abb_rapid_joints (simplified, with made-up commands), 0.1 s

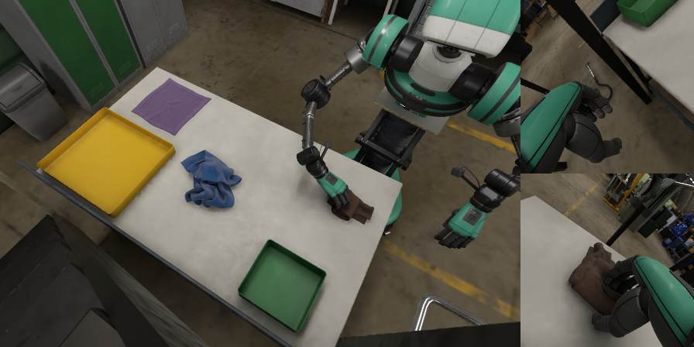R joints 48 28 -41 82 90 -72 -63, 515 -37 23, 0 26 -96, 1 96 26, 47, tips 15 16 124, 21 78 125, 4 78 125, -13 77 122, -28 79 109. L joints 25 54 -4 125 48 -90 30, 480 295 150, -2 -1 -100, -100 0 2, 41, tips 15 -19 124, 21 -75 125, 4 -74 125, -13 -75 122, -28 -77 109. Torso joints 230. Base. Camera 1090 26 1044, -40 -30 -86, -62 79 1
T_ROB_R: MoveAbsJ [48.0,27.7,-41.2,81.7,89.8,-71.8,-62.9], v10, fine, tool0;
T_ROB_R: g_MoveTo 46.7;
T_ROB_R: Set_thumb [14.8,16.3,124.0];
T_ROB_R: Set_index [21.1,78.1,125.1];
T_ROB_R: Set_middle [4.0,77.9,125.0];
T_ROB_R: Set_ring [-12.8,76.9,121.9];
T_ROB_R: Set_little [-27.8,78.7,109.2];
T_ROB_L: MoveAbsJ [24.6,53.5,-3.9,124.8,47.7,-90.0,29.6], v10, fine, tool0;
T_ROB_L: g_MoveTo 40.6;
T_ROB_L: Set_thumb [14.6,-19.0,124.1];
T_ROB_L: Set_index [21.2,-74.5,125.1];
T_ROB_L: Set_middle [4.1,-74.5,125.2];
T_ROB_L: Set_ring [-12.5,-74.8,121.8];
T_ROB_L: Set_little [-27.7,-76.8,109.0];
Set_torso [230.0];
Set_base [0.0,0.0,0.0];

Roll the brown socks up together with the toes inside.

T_ROB_R: MoveAbsJ [47.9,27.3,-41.4,81.4,89.7,-71.5,-62.9], v30, fine, tool0;
T_ROB_R: g_MoveTo 34.3;
T_ROB_R: Set_thumb [15.8,28.3,123.0];
T_ROB_R: Set_index [21.1,72.1,125.1];
T_ROB_R: Set_middle [4.0,74.9,125.0];
T_ROB_R: Set_ring [-12.8,73.5,121.8];
T_ROB_R: Set_little [-27.7,74.8,109.2];
T_ROB_L: MoveAbsJ [24.7,53.5,-3.9,124.7,47.7,-90.1,29.5], v10, fine, tool0;
T_ROB_L: g_MoveTo 40.2;
T_ROB_L: Set_thumb [14.8,-19.2,124.2];
T_ROB_L: Set_index [21.2,-74.3,125.1];
T_ROB_L: Set_middle [4.1,-74.7,125.2];
T_ROB_L: Set_ring [-12.5,-75.1,121.8];
T_ROB_L: Set_little [-27.6,-76.9,108.9];
Set_base [-0.1,-0.1,0.0];
